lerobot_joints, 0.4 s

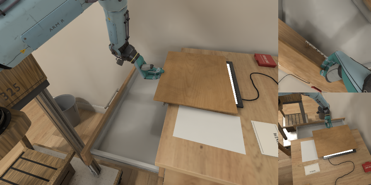R joints -53 61 31 100 78 -72 146, 573 476 854, 100 3 0, 0 -1 -100, 2, tips 15 38 124, 22 54 125, 3 55 125, -12 55 122, -28 52 109. Torso joints 627. Camera 672 -172 1290, -24 72 -65, 96 29 -3
{"j1.pos": -53.0, "j2.pos": 60.6, "j3.pos": 30.8, "j4.pos": 100.3, "j5.pos": 78.2, "j6.pos": -71.7, "j7.pos": 146.5, "grip.pos": 2, "thumb_x.pos": 15.4, "thumb_y.pos": 37.7, "thumb_z.pos": 123.5, "index_x.pos": 22.5, "index_y.pos": 54.3, "index_z.pos": 125.3, "middle_x.pos": 3.2, "middle_y.pos": 54.7, "middle_z.pos": 124.9, "ring_x.pos": -12.4, "ring_y.pos": 54.5, "ring_z.pos": 122.0, "little_x.pos": -27.9, "little_y.pos": 51.6, "little_z.pos": 109.3, "t1.pos": 627.1}

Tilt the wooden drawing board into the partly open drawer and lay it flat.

{"j1.pos": -54.3, "j2.pos": 60.3, "j3.pos": 30.4, "j4.pos": 100.9, "j5.pos": 78.9, "j6.pos": -72.0, "j7.pos": 147.7, "grip.pos": 4, "thumb_x.pos": 15.4, "thumb_y.pos": 36.7, "thumb_z.pos": 123.5, "index_x.pos": 21.6, "index_y.pos": 55.4, "index_z.pos": 125.3, "middle_x.pos": 3.2, "middle_y.pos": 55.7, "middle_z.pos": 124.9, "ring_x.pos": -12.4, "ring_y.pos": 55.5, "ring_z.pos": 122.0, "little_x.pos": -27.9, "little_y.pos": 53.6, "little_z.pos": 109.3, "t1.pos": 626.8}
